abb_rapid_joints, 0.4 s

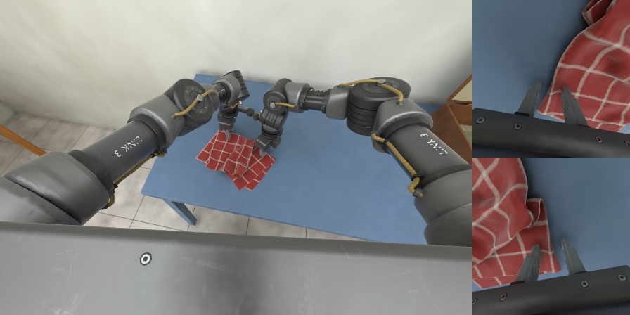R joints 74 8 -105 68 -68 -8 101, 546 -98 19, 0 0 -100, 77 -64 0, 35. L joints 75 -17 -141 22 -53 34 43, 636 59 19, 1 1 -100, -97 24 0, 35. Torso joints 778. Base. Head 3 60. Camera 117 3 697, 50 3 -87, 5 -100 0
T_ROB_R: MoveAbsJ [74.4,7.7,-105.3,67.7,-68.3,-8.0,100.6], vmax, fine, tool0;
T_ROB_R: g_MoveTo 35.4;
T_ROB_L: MoveAbsJ [75.2,-16.6,-141.5,22.3,-53.2,34.0,43.4], vmax, fine, tool0;
T_ROB_L: g_MoveTo 35.4;
Set_torso [778.4];
Set_base [0.0,0.0,0.0];
Set_head [2.9,60.1];

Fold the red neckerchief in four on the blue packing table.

T_ROB_R: MoveAbsJ [74.1,7.5,-105.4,67.0,-67.9,-8.0,100.2], vmax, fine, tool0;
T_ROB_L: MoveAbsJ [74.3,-17.2,-143.9,20.8,-51.7,35.7,44.5], vmax, fine, tool0;
Set_base [-0.1,0.0,0.0];
